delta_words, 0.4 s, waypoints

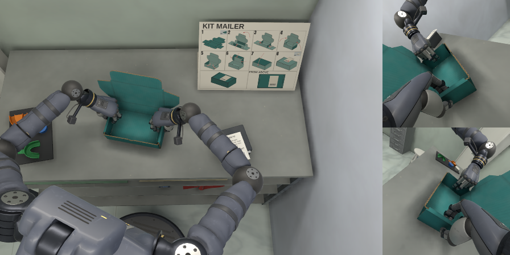R -102 1271 488, -3 100 1, -97 -3 23, 14, tips 15 34 123, 23 62 123, 6 63 122, -10 41 61, -21 40 56. L -305 1275 532, 2 100 1, -99 2 16, 3, tips 15 -33 124, 23 -51 124, 6 -52 124, -10 -43 55, -22 -41 51. Base. Camera 1314, 1 93 36, 100 -1 0

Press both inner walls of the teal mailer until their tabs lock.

R right 3 up 2 tipleft 3 close 14t503529488i499489497m500491498r500501496l500501497 L left 2 down 13 near 1 tipnear 1 close 3t505462481i496515492m499516490r500500500l500500500 B500500500
